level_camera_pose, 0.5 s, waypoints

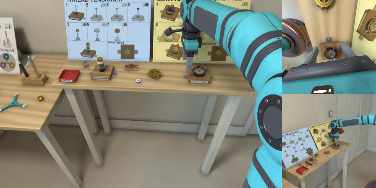R 171 502 697, 0 100 0, 0 0 100, 72. Camera 580, -3 70 72, 100 5 0
R543626424500600500500500600072

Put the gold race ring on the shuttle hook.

R511628428500600500503500600072
